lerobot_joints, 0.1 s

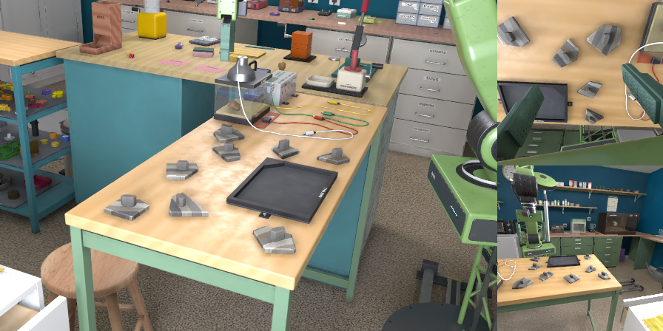R joints 4 23 101 0 56 -4, 773 -54 266, 0 0 -100, 0 -100 0, 104. Torso joints 588. Base. Camera 634 1292 554, 4 -91 -41, -100 -8 6
{"j1.pos": 4.4, "j2.pos": 22.6, "j3.pos": 101.4, "j4.pos": -0.1, "j5.pos": 56.0, "j6.pos": -4.3, "grip.pos": 100, "t1.pos": 587.8, "forward.pos": 0.0, "left.pos": 0.0, "turn_left.pos": 0.0}

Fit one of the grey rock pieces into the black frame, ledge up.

{"j1.pos": 4.4, "j2.pos": 22.6, "j3.pos": 101.4, "j4.pos": 0.0, "j5.pos": 55.9, "j6.pos": -4.4, "grip.pos": 100, "t1.pos": 587.8, "forward.pos": -18.2, "left.pos": -57.4, "turn_left.pos": 6.0}
